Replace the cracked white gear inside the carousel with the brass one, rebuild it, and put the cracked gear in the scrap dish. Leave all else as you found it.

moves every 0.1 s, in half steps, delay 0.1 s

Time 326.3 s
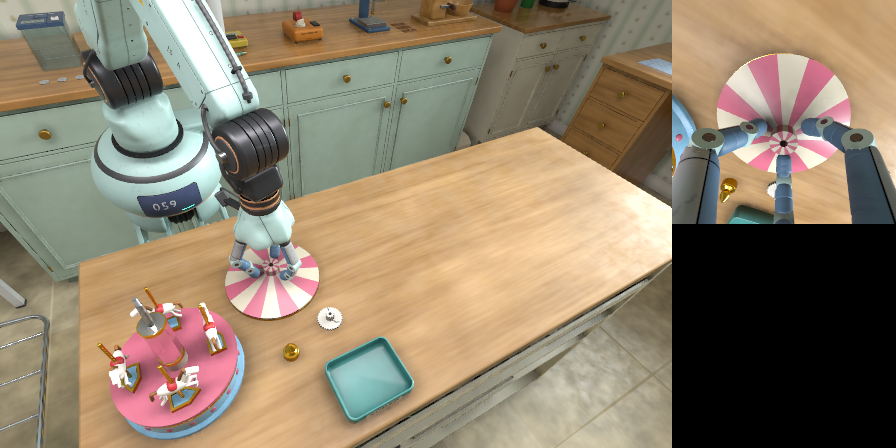C546 R478630350500600500590500543043t500471647i526515647m474515647e430512397

Rt500506500i496498500m504498500
Rt500506500i495498500m504498500
Rt500506500i496498500m504498500
Rt500506500i496497500m504497500
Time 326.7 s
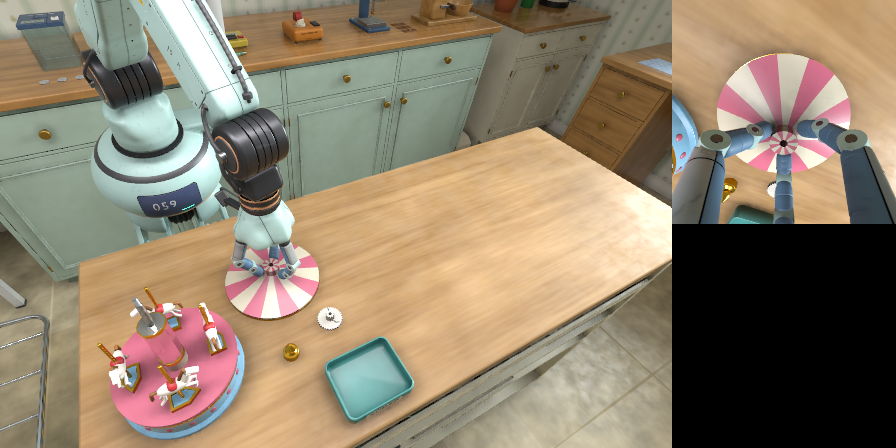C546 R478630350500600500590500543032t500478647i521512647m478513647e430512397

Rt500499500i496497500m504497500
Ri495497500m501500500
Rt500506498i496497498m505498498
Rt500512495i489494494m512494494
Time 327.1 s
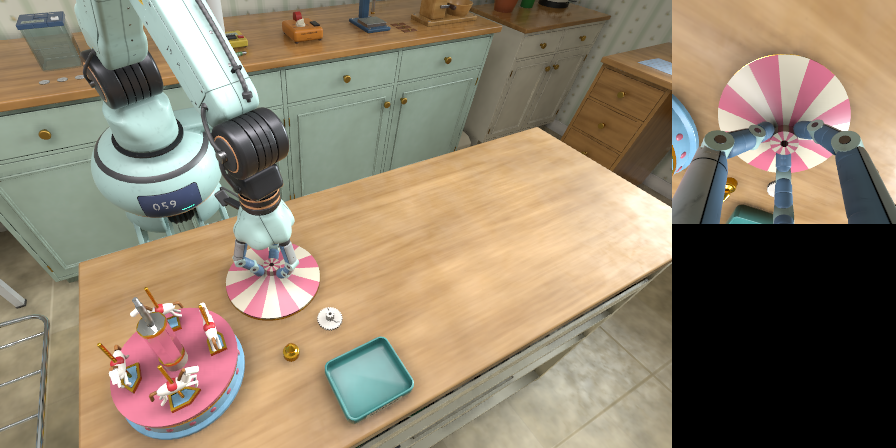C546 R478630350500600500590500543027t500479647i518510647m480511647e430512398

Rt500517493i483491490m518490490
Ri482490490m519489490
hold
Ri484490491
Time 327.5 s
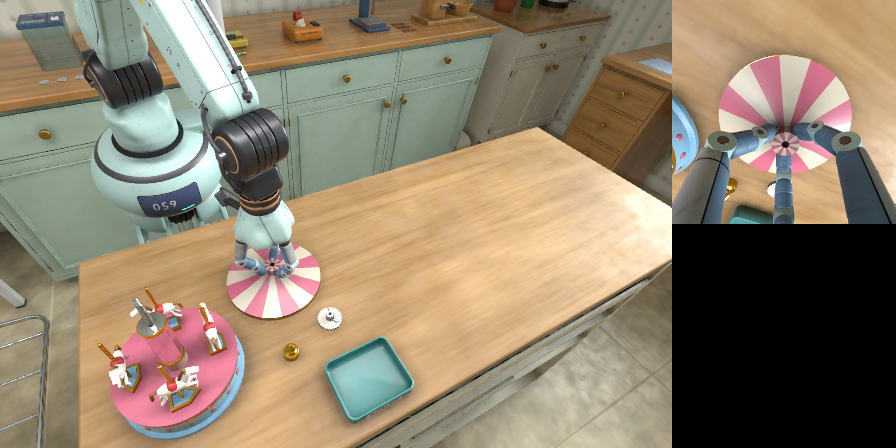C546 R478630350500600500590500543023t500483646i517510646m481510646e430512397

hold
Rm518490490
hold
R500492500
R500478500
R500452500i483490490m518491490
R500424500
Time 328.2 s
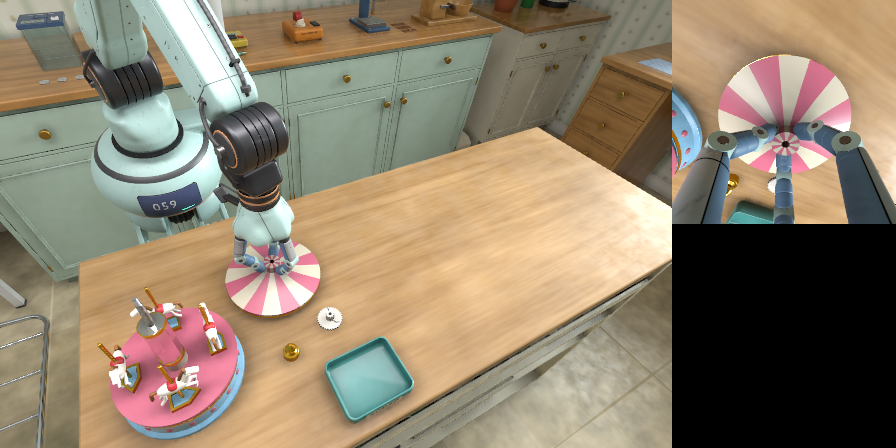C546 R477627350500600500590500543023t500483646i517510646m482510646e429512398

R500404500
R498400499
R494398493
R490400483502498501500
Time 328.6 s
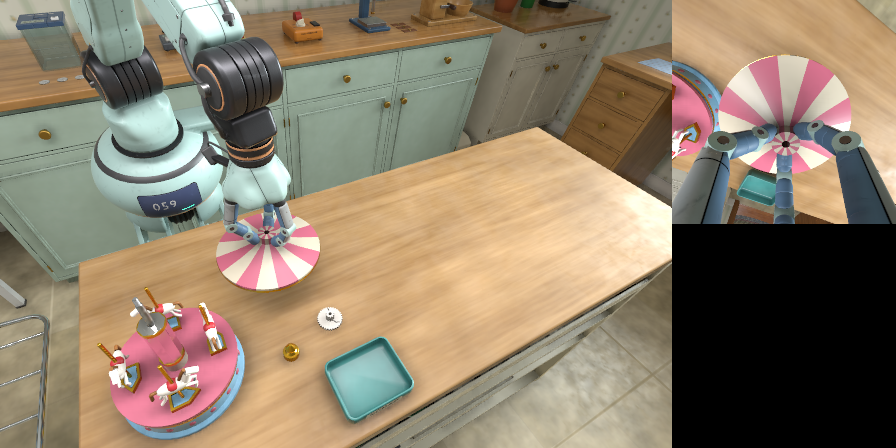C546 R477607350500600500590500543023t500483646i517510646m482511646e423506405

R481406470502496501500
R472414455500494500500
R467420446500492500500
R464424443500492500500
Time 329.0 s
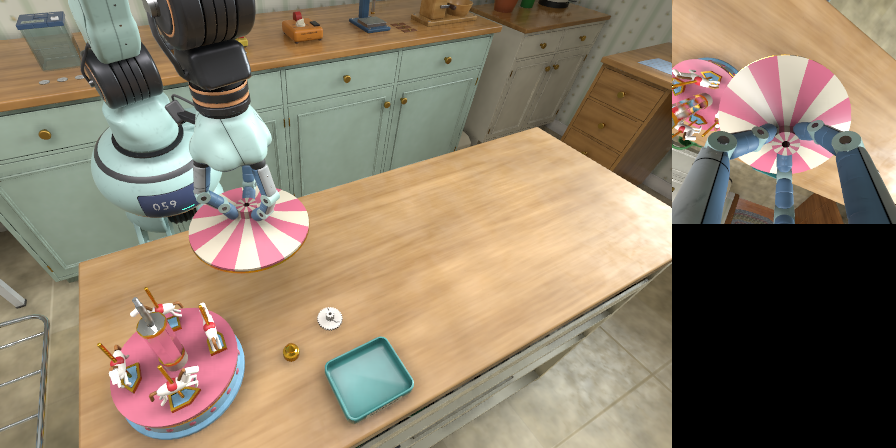C546 R472586342500600501589499546023t500483646i517510646m482511646e418503407

R460430437500492500500
R456442431499492502500
R451460422499490502500
R447482416498488499500
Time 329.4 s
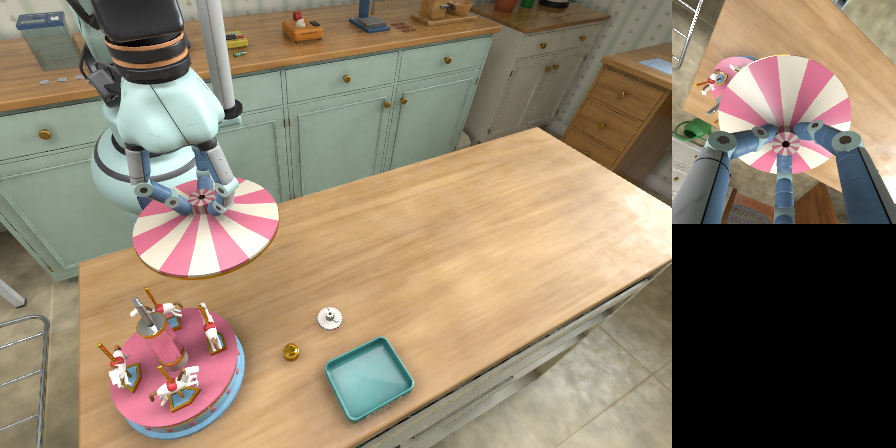C546 R463572328500600501586499552023t500483646i517510646m482511646e417505402

R447504416498488499500t500514493i483491491m518491491
R448520418500490500500
R460526437499492502500
R474522460
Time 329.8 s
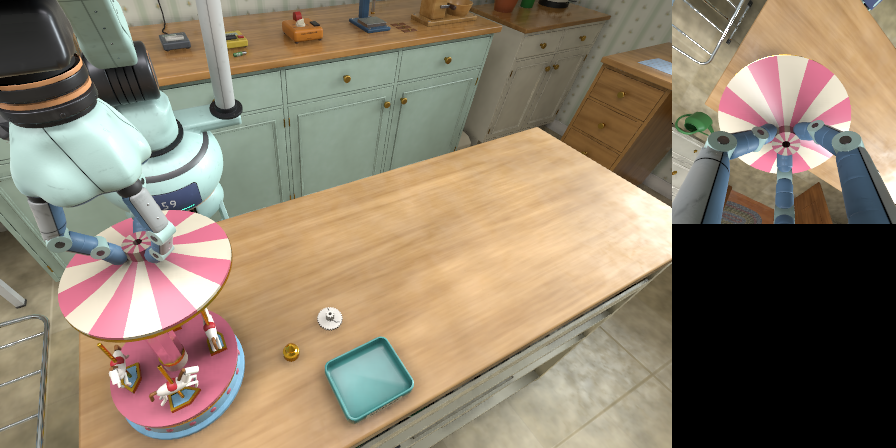C546 R453573312501600501581498558023t500483646i517510646m482511646e417512391

R486514481497498501500
R494506493
hold
hold
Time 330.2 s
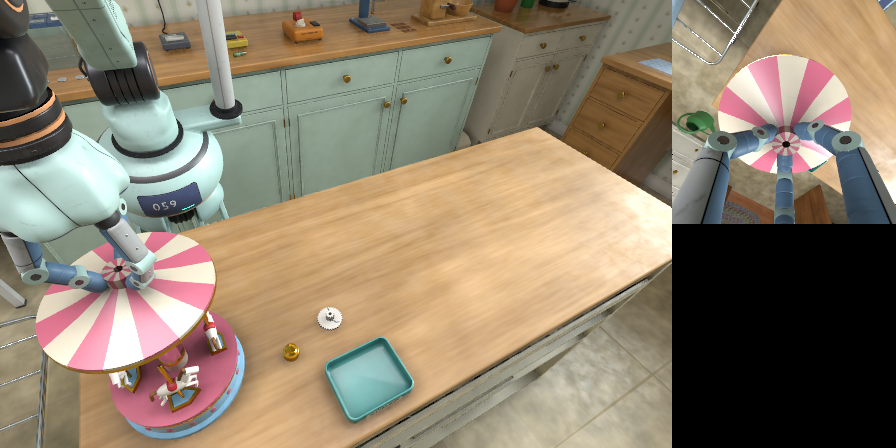C546 R449577306500600500580500560023t500483646i517510646m482511646e416515387

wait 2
R499506497503500499500
R498512495
R497518497503500499500
R500518500i482492491
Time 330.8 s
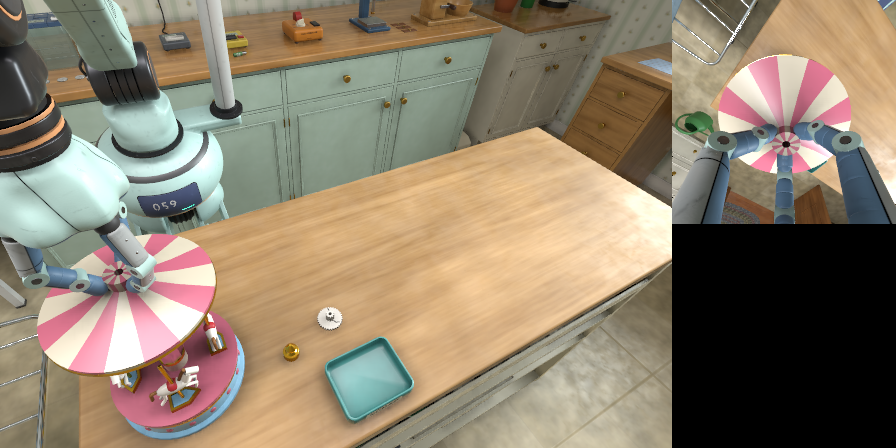C546 R449578306501600501580499560023t500483646i517510646m482511646e416515386

R500516500
R500514500
R500510500
hold
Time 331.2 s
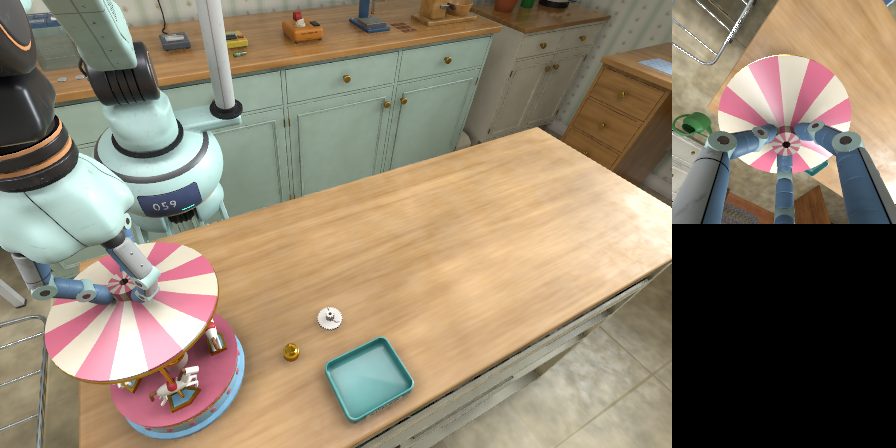C546 R449582306501600502580498560023t500483646i517511646m482511646e416516385

hold
hold
R500510500501500498500
R500524500
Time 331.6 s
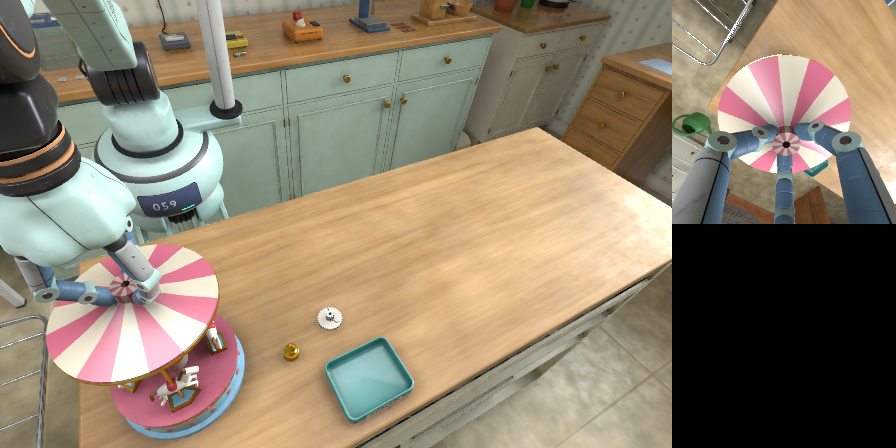C546 R449582306501600502580498560023t500483646i517511646m482511646e416516385

R500536500501500498500
R500540500
R500532500t501514494m519492491
R500518500
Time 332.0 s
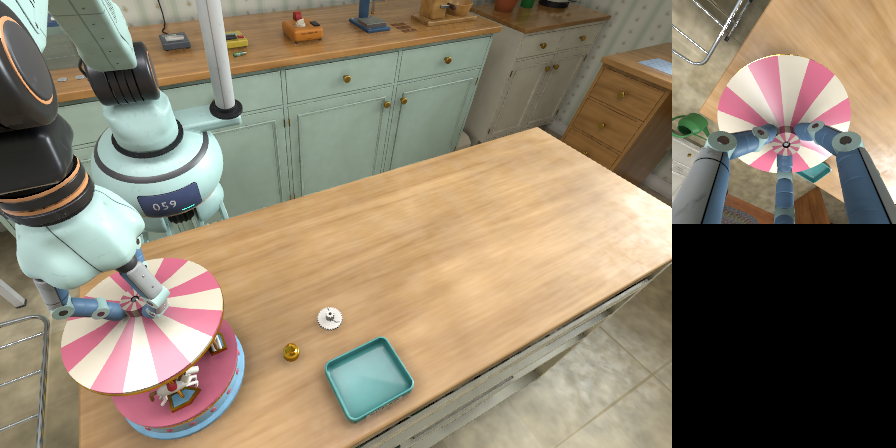C546 R449590306502600503580497560023t500483646i517511646m482511646e416516384

R499508502
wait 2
Rt500507497i491495496m510495496
Rt500499500i499500500m501500500
Rt500498500i502501500m498501500
Rt500496500i503502500m497502500
Rt500488500i509505500m491505500
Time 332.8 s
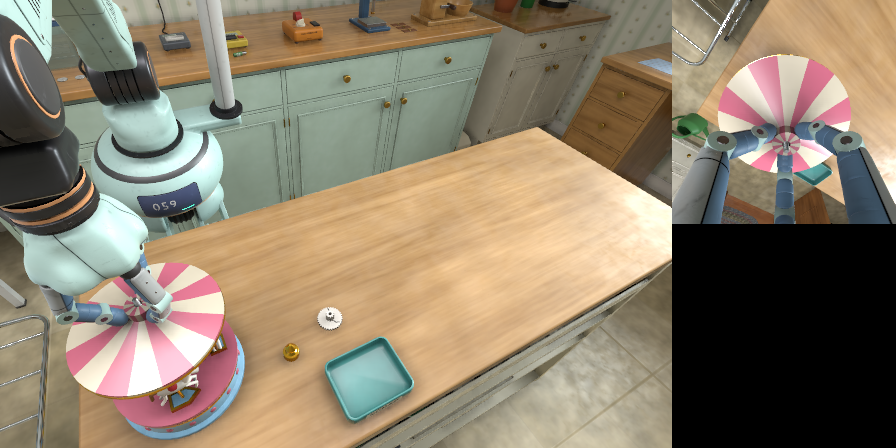C546 R449592306502600503580497560026t500482647i518512647m481512647e416517384

Rt500487500i508504500m491505500
Rt500492500i505502500m496502500
Rm500499500
Rt500501500
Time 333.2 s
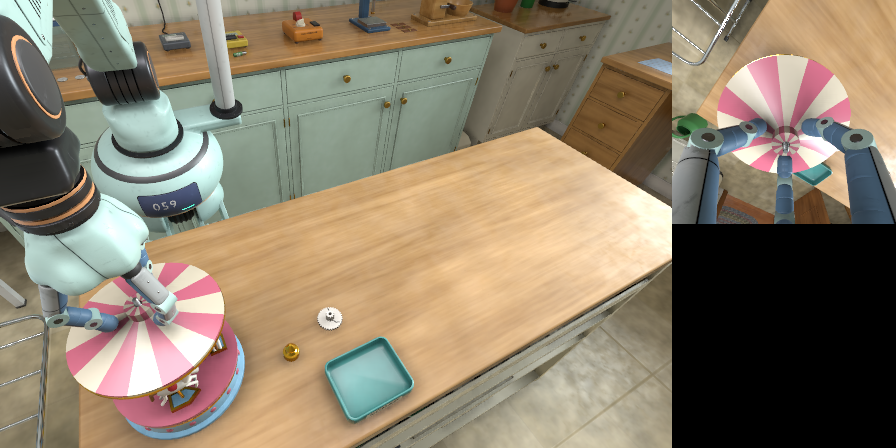C546 R449592306502600503580497560046t500469647i526516647m473517647e416517384

hold
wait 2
R500484500t500501500i499499500
R504466500
R520452504500504500500
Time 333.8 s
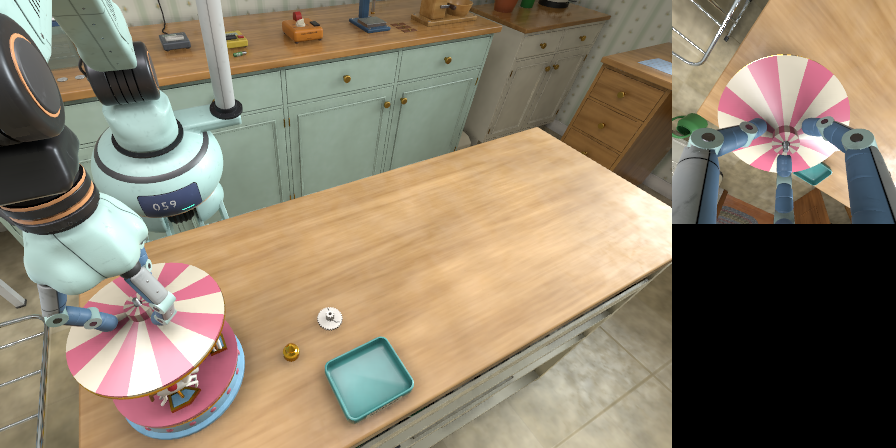C546 R449591306502600503580497560044t500470647i526515647m474515647e416516385

R542452509500512500500
R570472515499520502500
R592496519499524502500
R604512522499526502500
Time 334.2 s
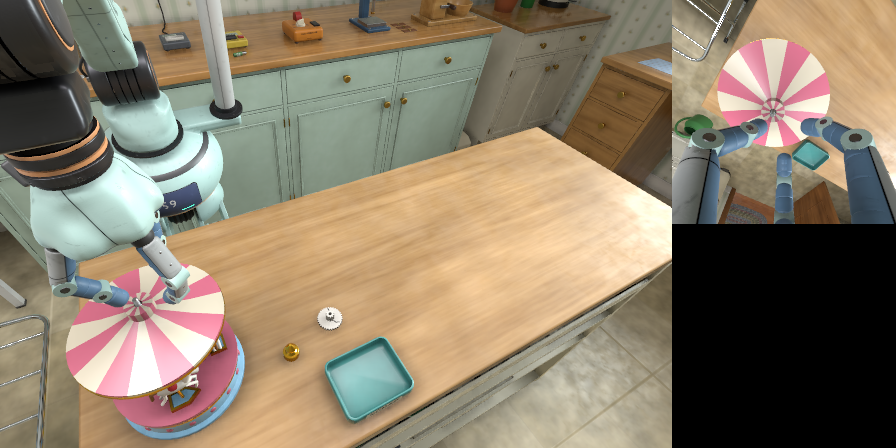C546 R458582308502600502585498553043t500471647i525515647m474515647e420517385

R602520521499528502500
R598528521500526500500
R590542520500524500500
R562566514500518500500
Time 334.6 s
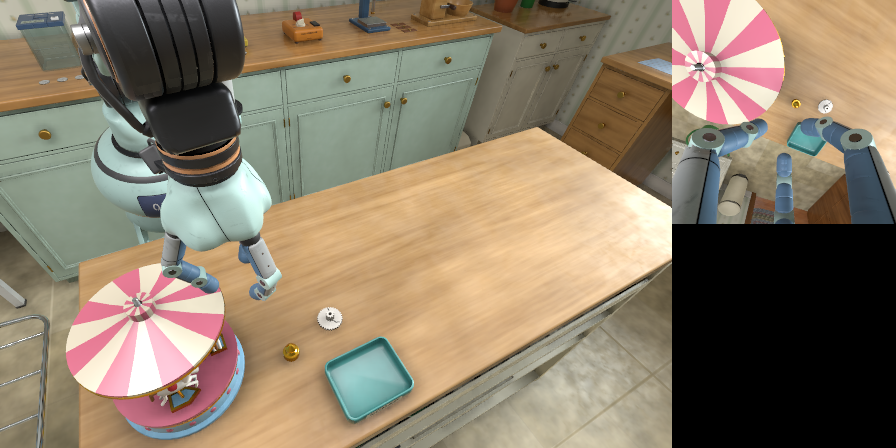C546 R480586312500600501594499535043t500471647i525515647m474515647e431524383

R534588508498510499500
R514602502498504499500
R504604500
R500604500
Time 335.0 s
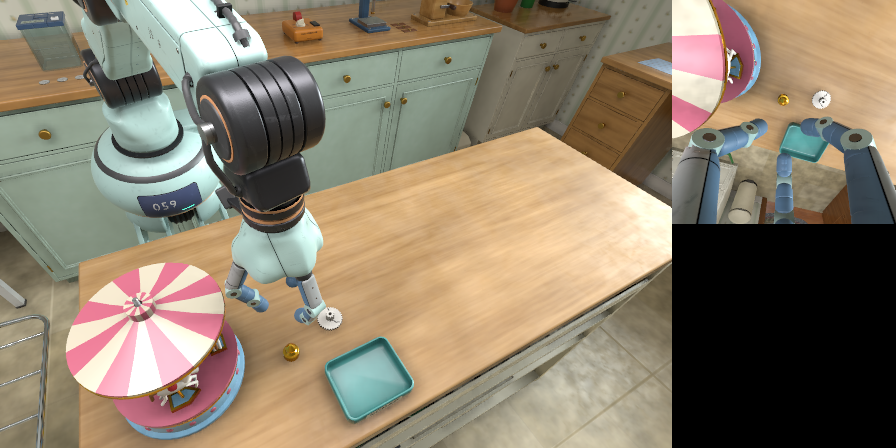C546 R489601314500600501596500526043t500471647i525515647m474515647e436529382

R498594499
R498572499
R500546500
R500522500
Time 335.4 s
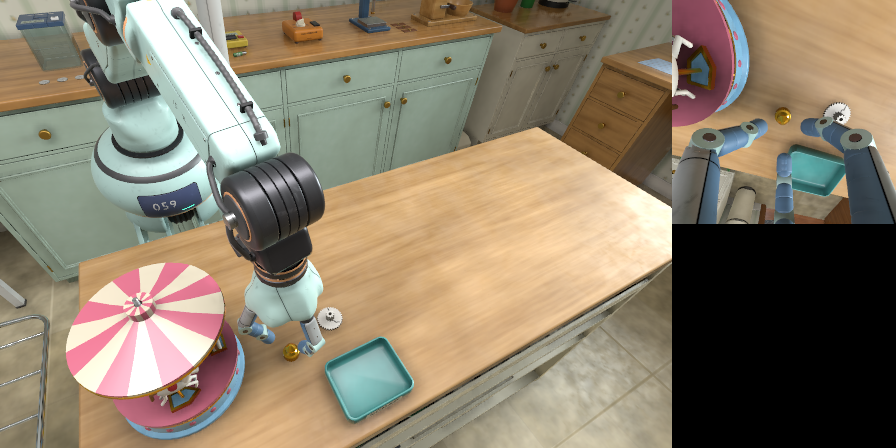C546 R489624314500600501597500526042t500471647i525515647m474515647e438534379

hold
hold
R500500500
R500502500
R500512500
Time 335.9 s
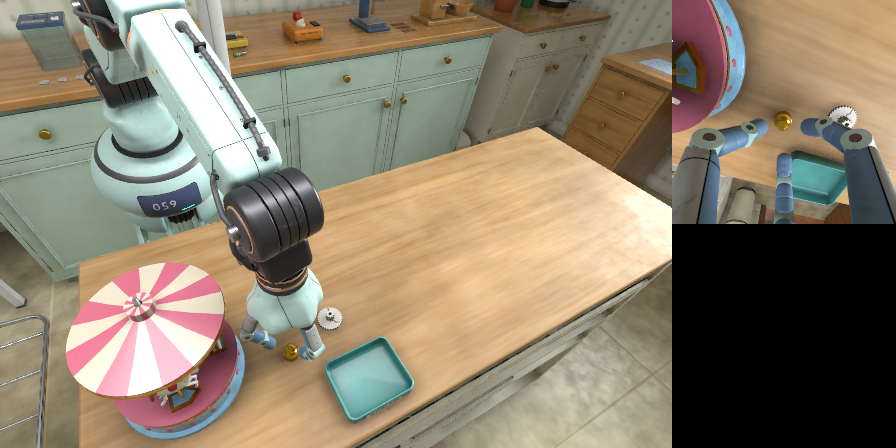C546 R489627314500600500596500526042t500471647i525515647m474515647e439535379

R498526499
R498540499
R498546499
R500538500
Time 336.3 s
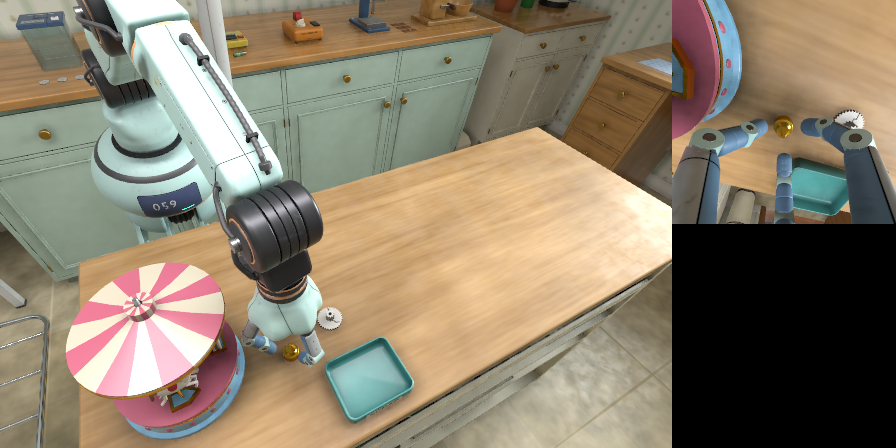C546 R489632314500600501596500526042t500471647i525515647m474515647e439537378

R500524500
R500510500
hold
hold
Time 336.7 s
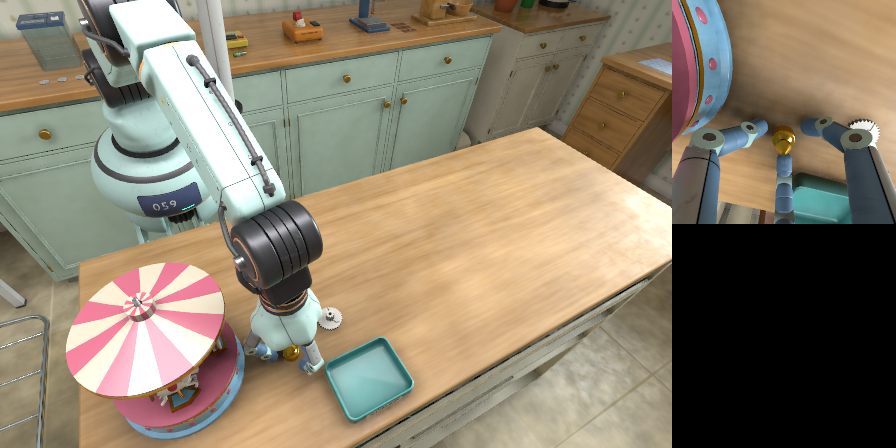C546 R489637314500600501596500526042t500471647i525514647m475515647e440539377

Rt500505500i495497500m505497500
hold
Rt500505500
Rt500505500i495497500m505497500
Rt500505500i495497500m505497500
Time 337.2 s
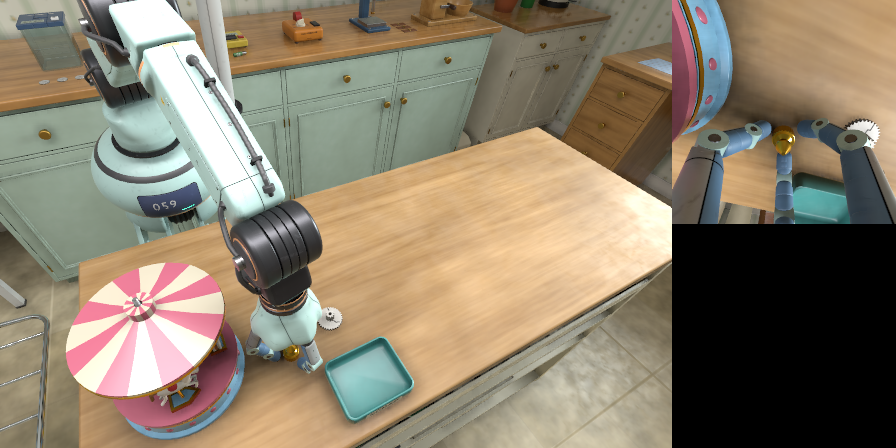C546 R489637314500600501596500526033t500476647i521512647m478513647e440539377

Rt500505500m505497500
Rt500505500i495497500m505497500
Rt500505500i495497500m505497500
Rt500501500i498499500m502498500
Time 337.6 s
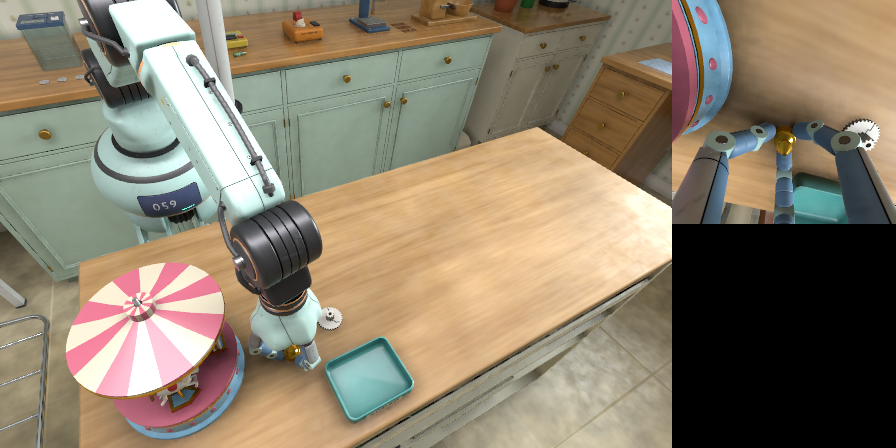C546 R489637314500600500596500526022t500481647i517510647m483510647e440539377

Rt500504498i494497497m506496497
R500504500t500509495i489494493m512493493
Rt500513494i485491491m516491491
Rt500512494
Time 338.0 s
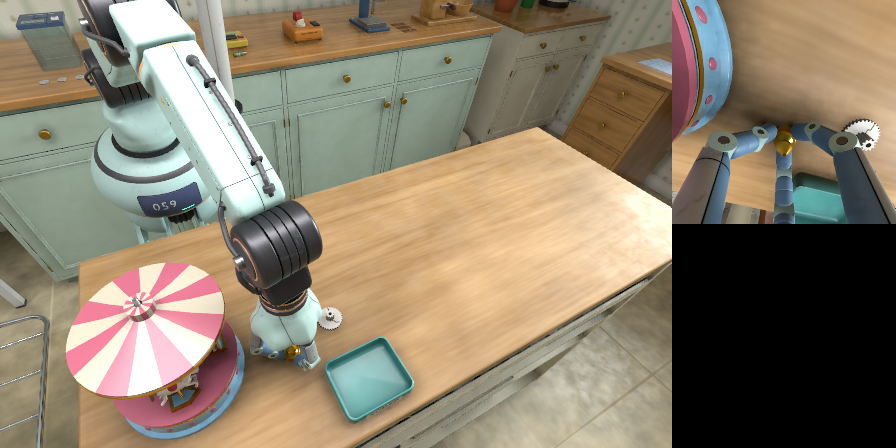C546 R489637314500600500596500526019t500483647i515509647m484509647e440539377

hold
Ri486493493
hold
hold
R500484500
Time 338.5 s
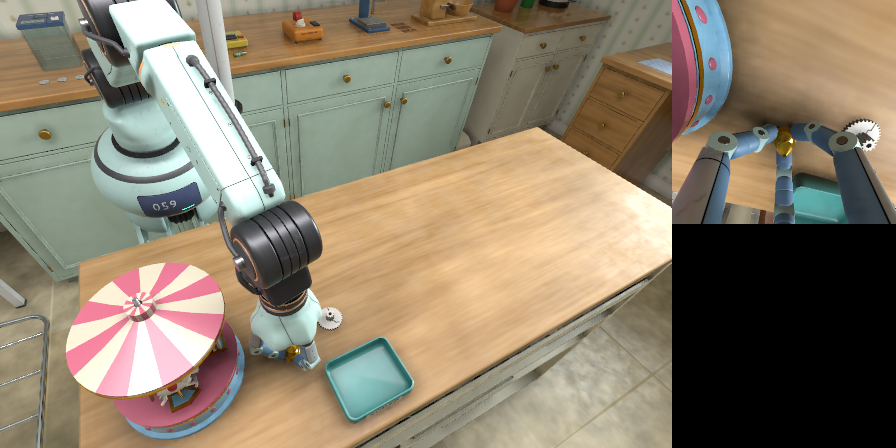C546 R489637314500600500596500526018t500484646i515508646m485509646e440539377

R500464500
R500432500
R499406502
R500392500
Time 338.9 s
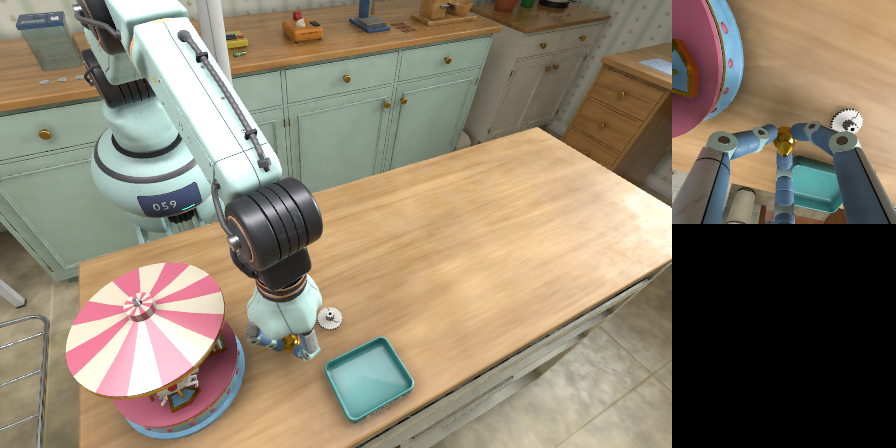C546 R489627314500600500596500526018t500484646i515508646m485509646e439536378

R500390500
R492396499502492501500
R482406496502482501500
R472428494500474500500
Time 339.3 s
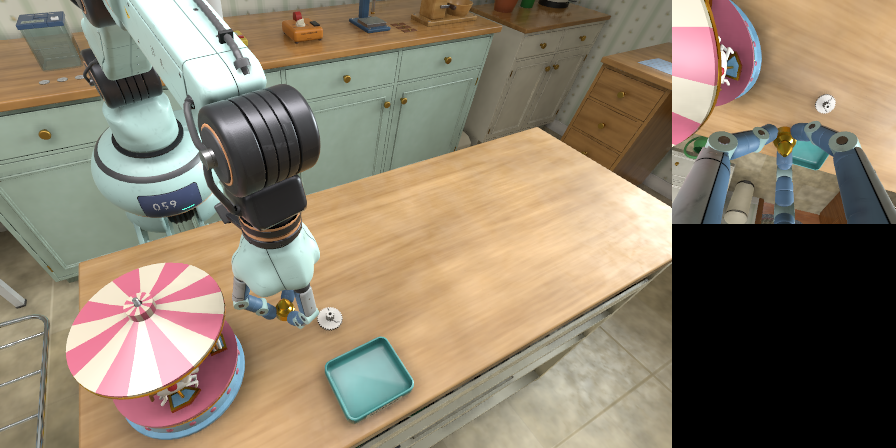C546 R488603314500600501595500530018t500484646i515508646m485509646e436529382

R466450494500466500500
R464466493500462500500i485494492m515490491
R464476493500462500500
R464480493500464500500
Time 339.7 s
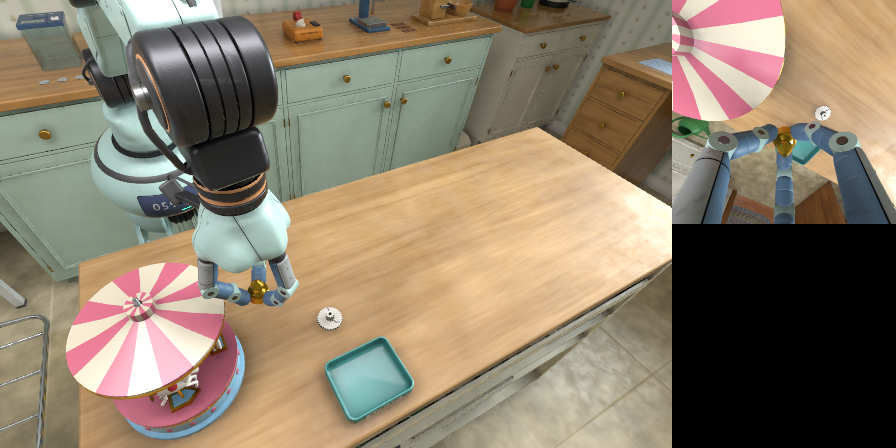C546 R480593312500600501585500553018t500484646i515508646m485509646e431525383

R462482492502462501500
R462482492501462503500
R464482493499464502500
R464482493500464500500
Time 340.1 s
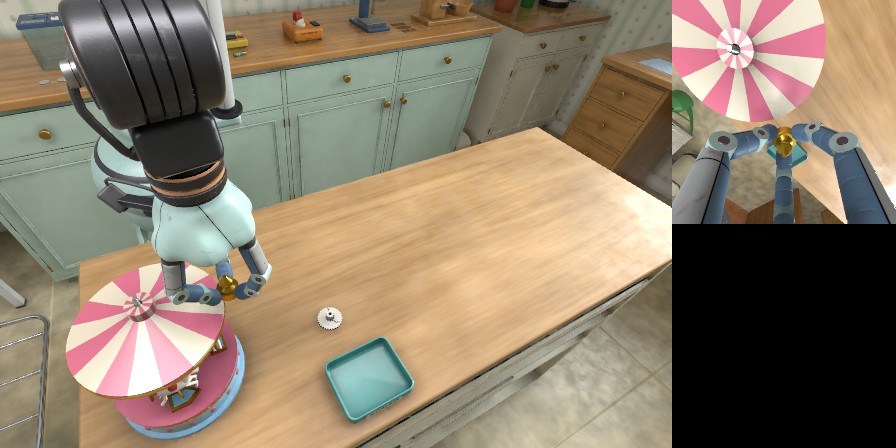C546 R473590311500600501569499573018t500484646i515509646m484509646e427522384

R464482493500462500500
R464484493500464500500
R464484493500464500500
R462482492500462500500
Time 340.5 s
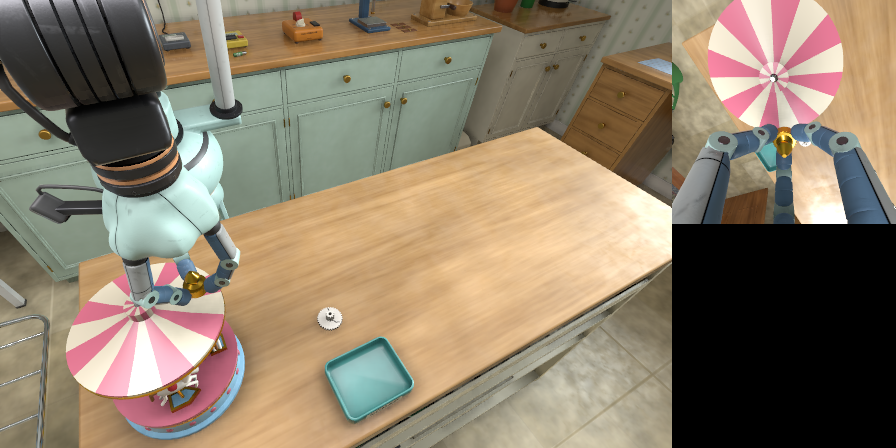C546 R464585309500600501543499590018t500484646i515509646m484509646e423519385

R462482492500464500500
R464484493500464500500
R464486493500462500500
R463490495499462502500
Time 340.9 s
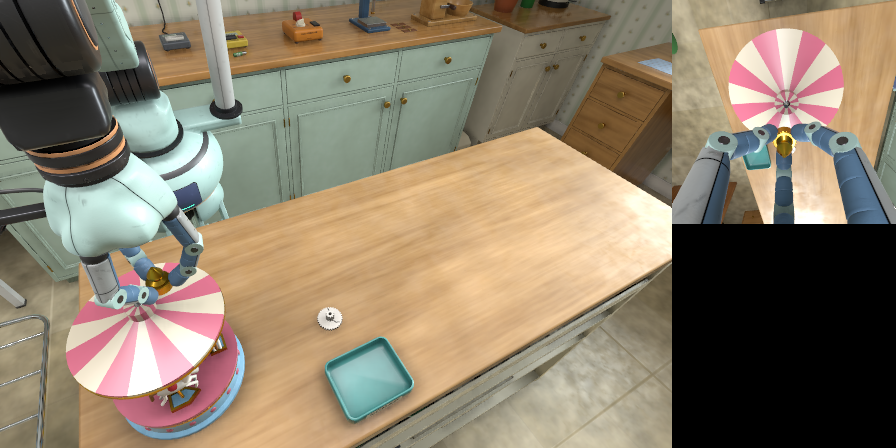C546 R457582308500600501520499598018t500484646i515509646m484509646e420517386

R466498494499466502500
R476510496500476500500
R486518496500486500500
R494514499500494500500
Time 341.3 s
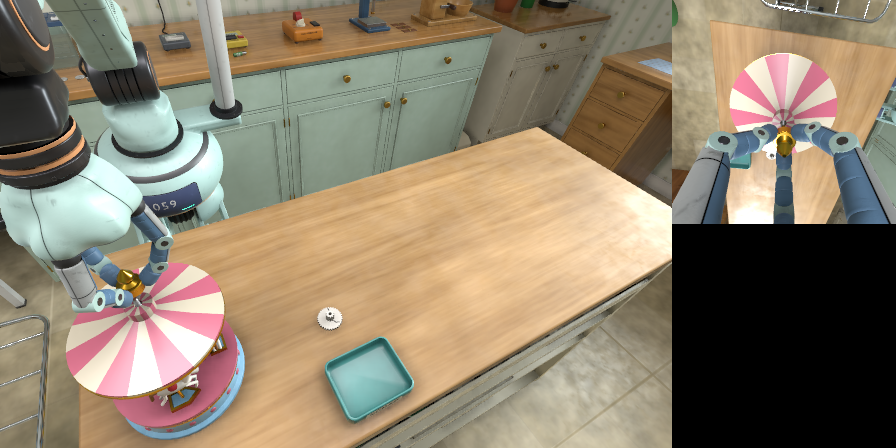C546 R450582306500600501494499600018t500484646i515509646m484509646e417515386

hold
hold
hold
R502506496
R502514495
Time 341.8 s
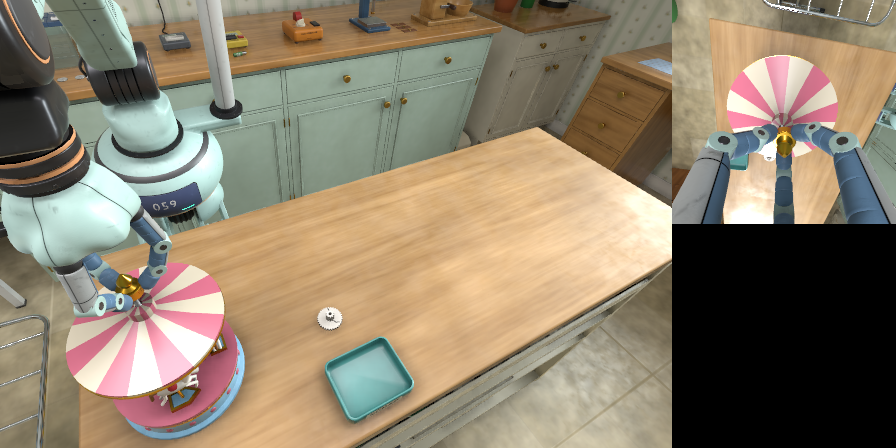C546 R449584306500600501492499600018t500484646i515509646m484509646e416515386

R502516495
R501516498
Ri486493493m516491491
hold
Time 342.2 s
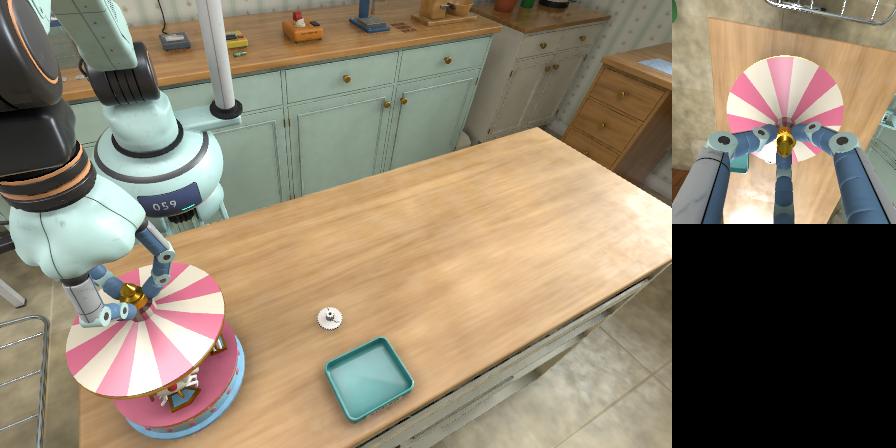C546 R449587306500600501492499600018t500484646i515509646m484509646e417516385

hold
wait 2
R502502501500504500500
R502502501500524500500
R500500500500548500500
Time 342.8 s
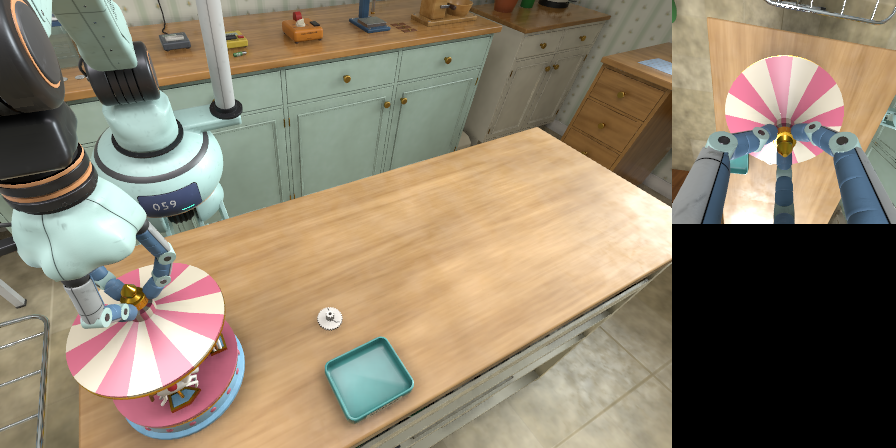C546 R449587306500600501494499600018t500484646i515508646m485509646e417516385

R500500500500576500500
R500502500500598500500t500509496i487496494m513492493
R500500500500608500500i486495494m513491493
R503500499500610500500t500510495i485494492m515490491
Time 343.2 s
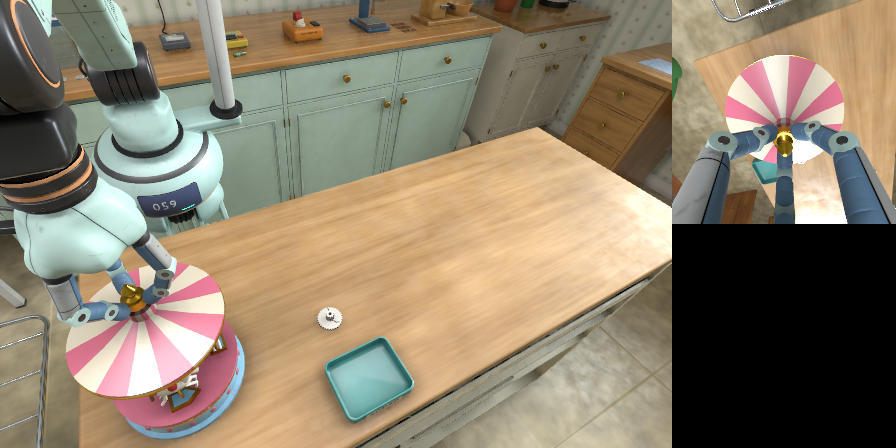C546 R449587306500600501546499589018t500484646i516508646m485510646e417516385

R503502499500612500500
R501500498500608500500i484495492
R501500498500608500500t500511495m514490492
R501500498498610499500
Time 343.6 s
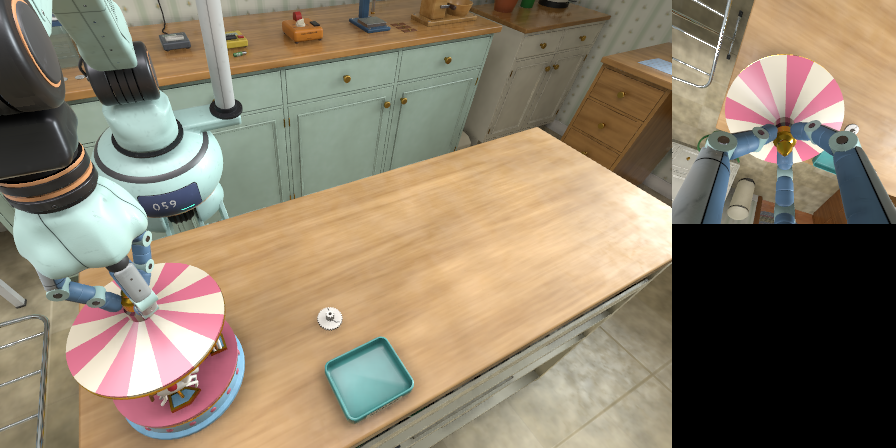C546 R449587306500600501596500528018t500483646i516508646m486509646e417516386

R501500498498610499500
R501500498500610500500
R502500496500610500500
R502500496500608500500
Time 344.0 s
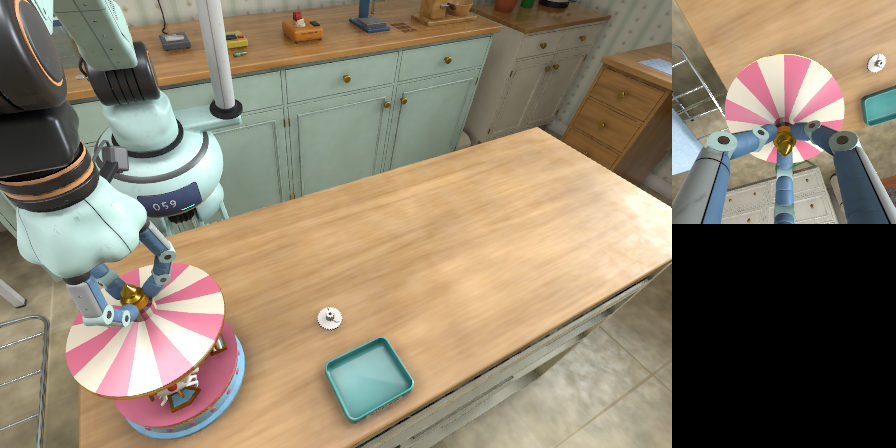C546 R449587306500600500585501448018t500483646i516508646m485509646e417516386

R501500498498610499500
R502500496498610499500
R500500496500610500500
R499500497500610500500
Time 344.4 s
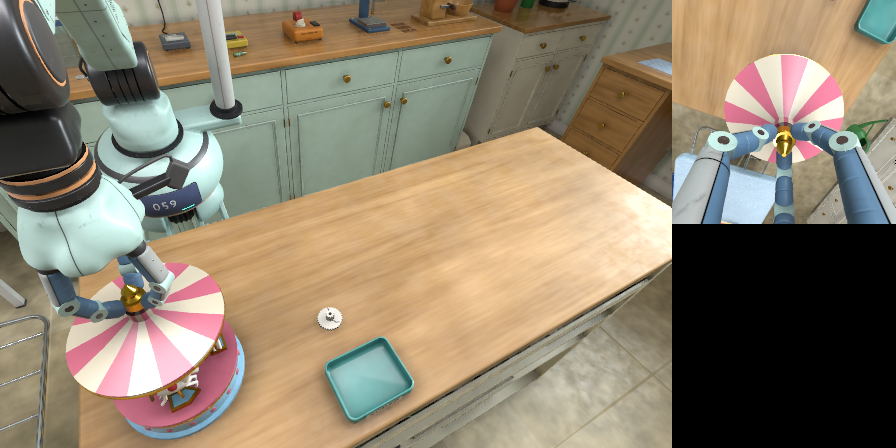C546 R450587306499600500520500402018t500483646i515508646m485509646e417516386

R499500497498610499500i484497493
R499500497498610499500
R499500497498610499500
R499500497500610500500
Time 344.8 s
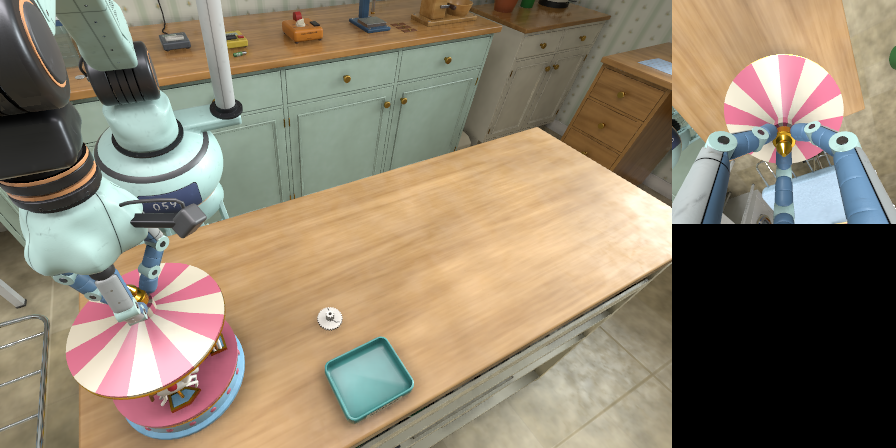C546 R450587306499600501442500418018t500483646i515508646m485509646e417516386

R499500497500608500500
R499500497498610499500
R498500499498610499500i486495493
R498500499500610500500
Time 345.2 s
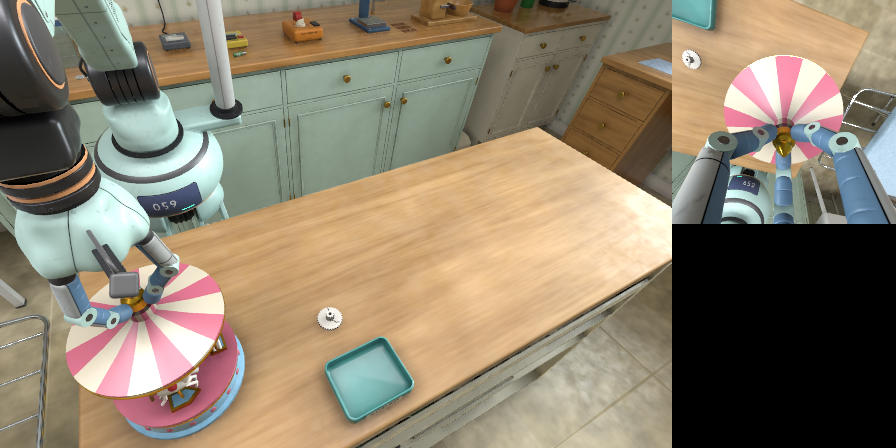C546 R450587306500600501401500487018t500483646i514509646m484508646e417516385

R498500499500608500500
R500500500500606500500
R500500500500578500500
R500500500500548500500
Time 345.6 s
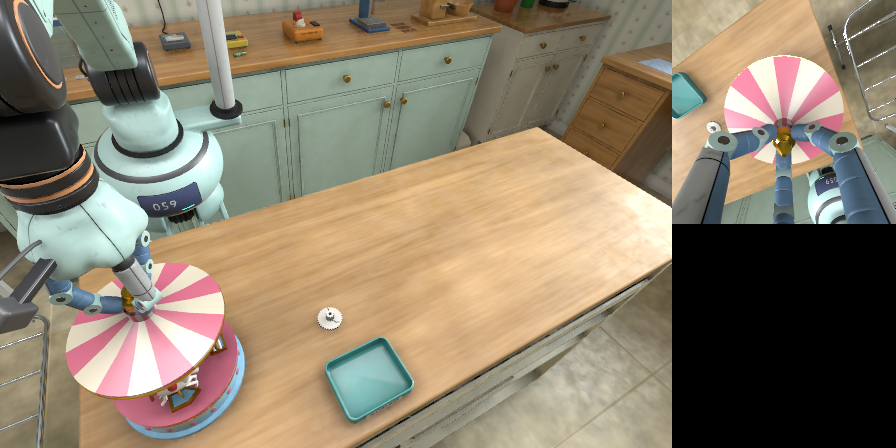C546 R450587306500600501422499563018t500483646i514509646m484509646e417516385

R500500500499522502500
hold
hold
Rt500508496i489496495m512493494
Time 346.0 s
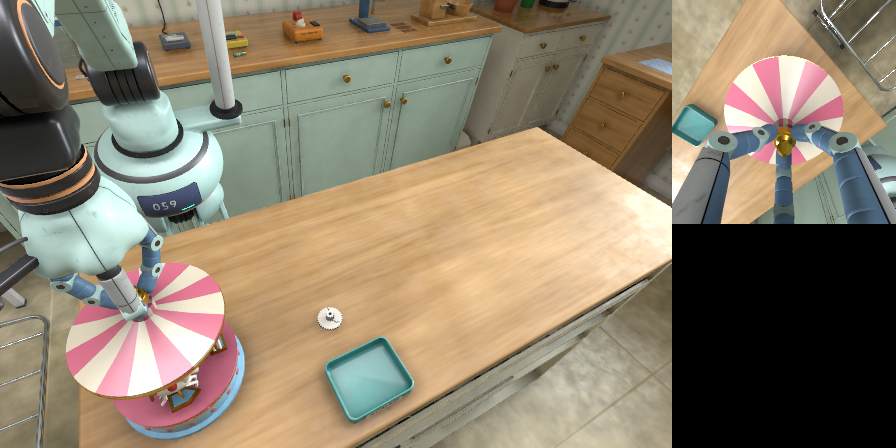C546 R450587306499600501438499579018t500484646i514509646m484509646e417516385

Rt500503499i496499499m504498498
Rt500499500i501501500m499500500
Rt500497500i503501500m497501500
R500502500t500495500i504502500m496502500
Rt500494500i505503500m496503500
Ri503502500m497502500
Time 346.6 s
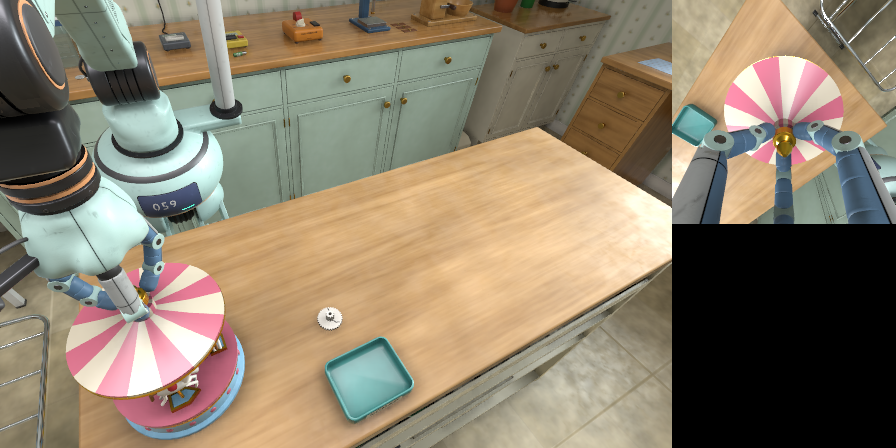C546 R450587306499600501438499578026t500479646i518510646m481511647e417516385

Rt500498500i502501500m499501500
R500500500500496500500
R500500500500476500500
R500500500500452500500
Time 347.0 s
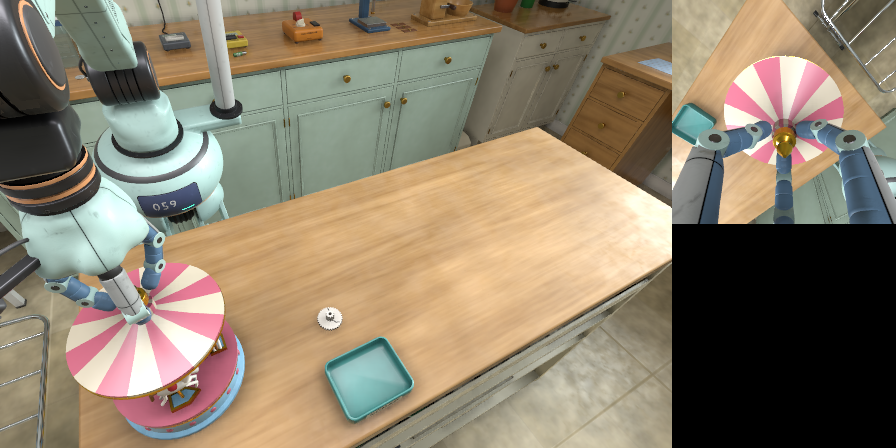C546 R450587306499600501435499576032t500476646i520512646m479512647e417516385

R500500500500422500500
R500500500500400500500
R500500500500392500500
R500500500502390501500
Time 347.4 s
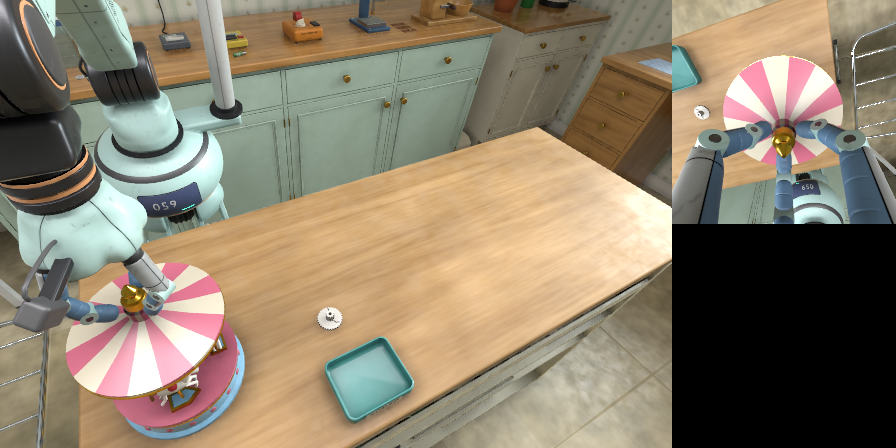C546 R450587306499600500403499525032t500476646i521512646m479512647e417516386

R500500500502388501500
R500500500500390500500
R500500500500392500500
R500500500502390501500
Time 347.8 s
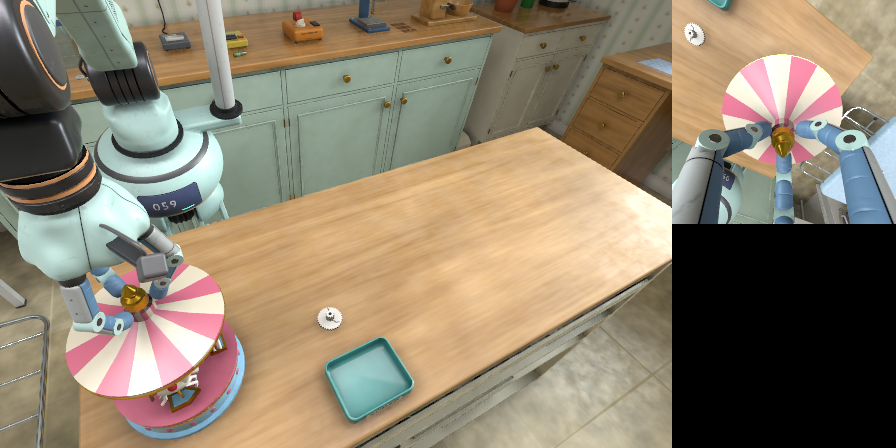C546 R450587306499600500416499446032t500476646i521512646m479512647e417516386

R500500500502388501500
R500500500500390500500
R500500500500392500500
R500500500502390501500
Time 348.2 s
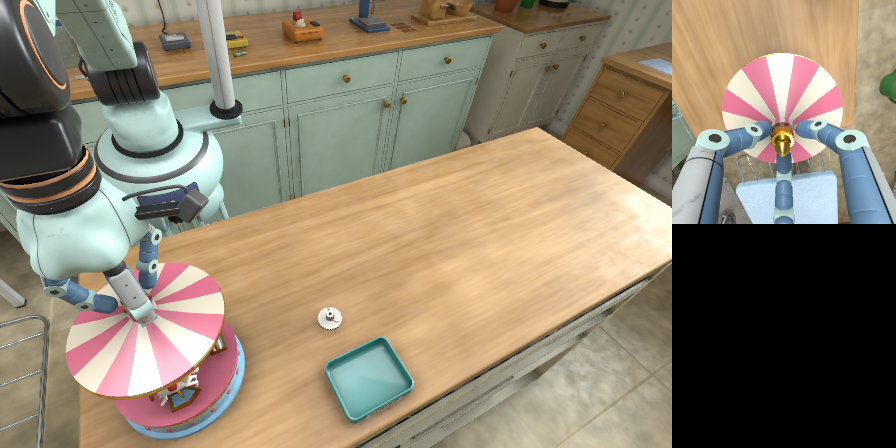C546 R450587306499600500484500401032t500476646i521512646m479512647e417516386

R500500500502390501500
R500500500500390500500
R500500500500390500500
R500500500500390500500
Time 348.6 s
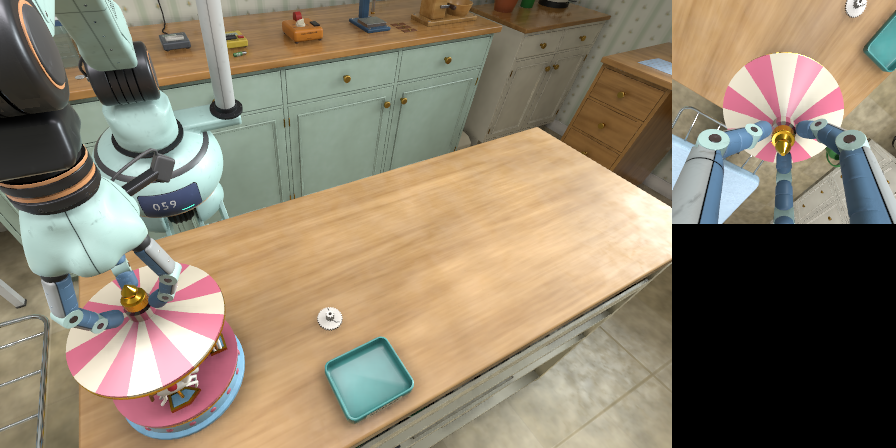C546 R450587306500600500561500421032t500476646i521512646m479512647e417516386

R500500500502388501500
R500500500502390501500
R500500500500390500500
R500500500500390500500
